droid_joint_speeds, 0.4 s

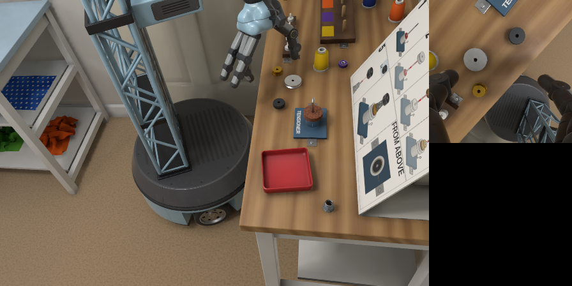R joints 45 18 -12 143 -18 5 126, 292 -395 82, 7 -27 -96, -97 -26 0, 118, tips 0 -74 176, 30 124 157, 0 67 178, -30 125 156. Torso joints 523. Camera 74 -1185 767, 1 65 -76, 96 -22 -17

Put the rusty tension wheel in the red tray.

[-0.20, 0.28, -0.49, -0.04, -0.17, -0.87, -0.10, 0.41, 0.000, 0.024, 0.001, 0.000, 0.000, 0.000, 0.000, -0.034, 0.000, 0.000, 0.000, 0.000, 0.000]
